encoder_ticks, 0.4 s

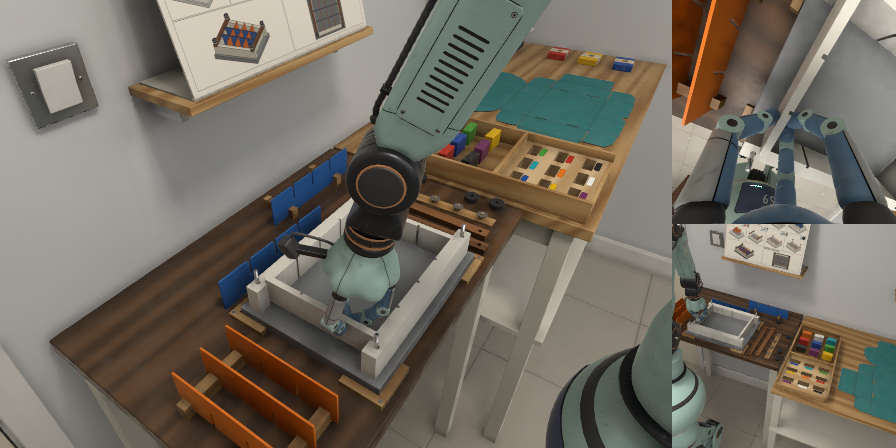R joints -13 12 136 -6 14 111, 347 88 66, 17 5 -98, -4 -100 -5, 4, tips 0 -14 146, 6 6 143, -4 7 144. Torso joints 279. Base. Camera 115 436 554, 46 -65 -61, -82 -57 -2
1895,2188,3598,1981,2206,3312,4,0,-14,146,6,6,143,-4,7,144,279,0,0,2048

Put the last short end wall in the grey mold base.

1897,2203,3601,1974,2186,3318,7,0,3,137,-7,-3,132,11,-5,132,279,0,0,2048
